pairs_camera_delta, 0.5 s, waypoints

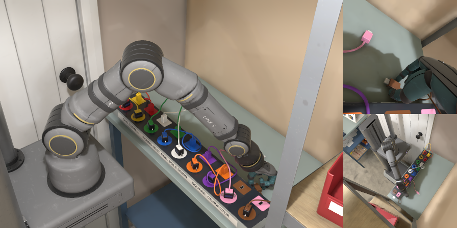R 239 200 1257, -13 77 63, 98 1 18, 10, tips 12 23 104, 13 55 105, 6 36 62. Base. Camera 1838, 1 -76 -65

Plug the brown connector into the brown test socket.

position x=+0 y=+0 z=+0 grip=-7 thumb thumb_x=+0 thumb_y=+5 thumb_z=+1 index index_x=+0 index_y=-5 index_z=+1 middle middle_x=+0 middle_y=+0 middle_z=+0 | base forward=+0 left=+0 turn_left=+0.0
